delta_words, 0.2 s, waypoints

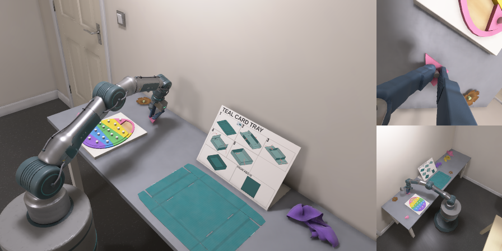R -160 975 1473, -24 95 21, -74 -32 60, 10. Base. Camera 1768, 3 57 82, 100 -5 0

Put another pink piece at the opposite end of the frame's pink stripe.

R left 10 up 21 near 8 ccw 1 close 8 B500500500
